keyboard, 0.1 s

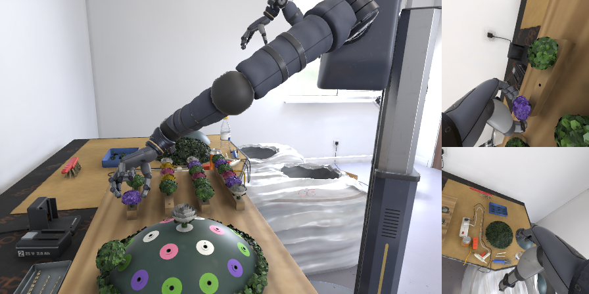R 160 -132 1440, 0 100 0, -93 0 37, 96, tips 15 -12 123, 21 106 124, 4 106 125, -13 107 122, -28 104 102. L -253 329 767, -1 82 -57, 100 0 -1, 57, tips 15 -11 124, 24 -83 125, 6 -83 125, -10 -40 66, -22 -39 59. Base. Camera 471, 0 24 97, 100 -1 0

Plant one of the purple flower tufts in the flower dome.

L> f2 x8 thumb 0 -1 0 index 0 1 0 middle 0 1 0
